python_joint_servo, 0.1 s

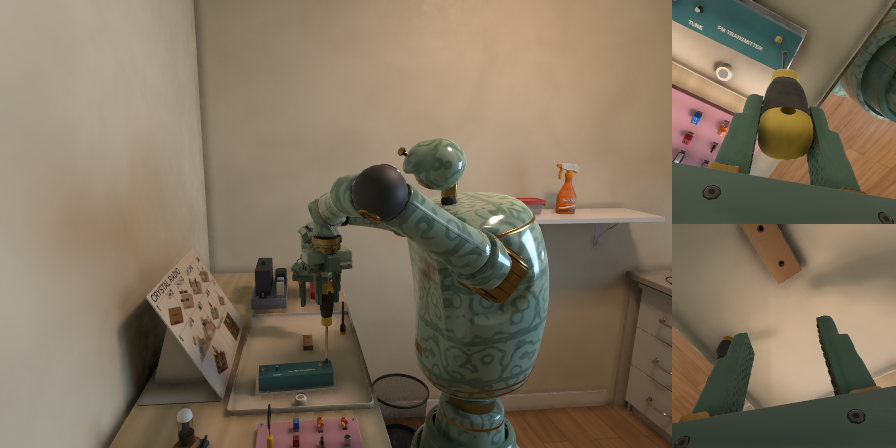R joints 101 49 -94 121 121 -104 34, 429 -194 114, 0 0 -100, 94 -33 0, 48. L joints 137 21 -112 113 144 -85 32, 404 56 229, 0 0 -100, -96 -28 0, 32. Torso joints 267. Base. Camera 473 1008 605, -9 -98 -20, -100 9 0
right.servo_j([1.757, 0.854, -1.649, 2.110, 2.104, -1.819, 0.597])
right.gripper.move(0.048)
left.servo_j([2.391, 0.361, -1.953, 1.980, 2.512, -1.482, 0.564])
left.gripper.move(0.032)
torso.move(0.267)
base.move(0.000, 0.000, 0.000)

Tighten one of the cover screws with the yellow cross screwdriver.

left.servo_j([2.495, 0.316, -2.061, 1.982, 2.563, -1.366, 0.966])
left.gripper.move(0.025)
